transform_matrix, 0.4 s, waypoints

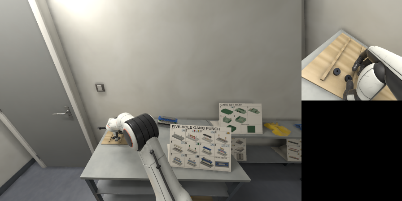R 752 232 36, 2 8 -100, 96 -29 0, 20, tips 24 38 155, 24 96 157, 9 62 105, -14 57 94, -30 56 84. Base. Camera 30 133 756, 85 -24 -46, -27 -96 0
matrix: 0.285 0.958 0.021 0.752 0.955 -0.286 0.078 0.232 0.080 -0.002 -0.997 0.036; gripper: 0.020; thumb: 0.024 0.038 0.155; index: 0.024 0.096 0.157; middle: 0.009 0.062 0.105; ring: -0.014 0.057 0.094; little: -0.030 0.056 0.084
base: 0.000 0.000 0.000

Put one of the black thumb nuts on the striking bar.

matrix: 0.285 0.958 0.021 0.752 0.955 -0.286 0.078 0.230 0.081 -0.002 -0.997 0.005; thumb: 0.025 0.037 0.155; index: 0.024 0.096 0.156; little: -0.030 0.055 0.084
